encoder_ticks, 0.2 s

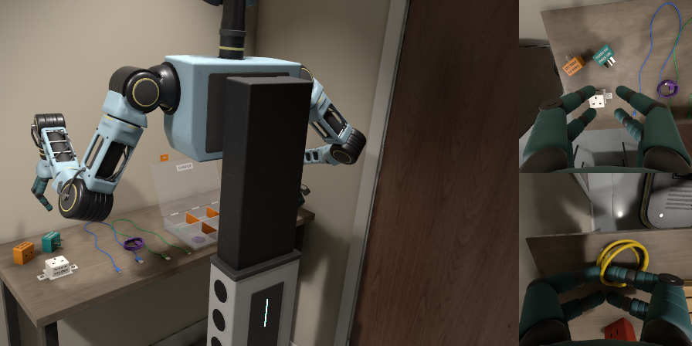R joints -31 43 10 94 46 -69 -98, 270 -474 768, 0 0 -100, -5 100 0, 3, tips 19 -10 108, 19 9 108, -19 8 109, -19 -8 109. L joints -2 24 8 117 26 -115 94, 376 343 934, 0 0 -100, 0 -100 0, 26, tips 19 21 131, 19 -21 131, -19 -21 131, -19 21 131. Torso joints 810. Base. Camera -855 647 1465, 72 -61 -33, -62 -78 8
1700,2540,2165,3114,2570,1262,929,3,19,-10,108,19,9,108,-19,8,109,-19,-8,109,2024,2317,2143,3374,2348,736,3115,26,19,21,131,19,-21,131,-19,-21,131,-19,21,131,810,0,0,2048

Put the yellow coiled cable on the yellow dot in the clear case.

1699,2540,2165,3115,2568,1263,930,32,19,-24,109,19,24,110,-19,24,109,-19,-24,109,2024,2317,2143,3373,2348,736,3115,26,19,22,131,19,-21,131,-19,-21,131,-19,21,131,810,0,0,2048
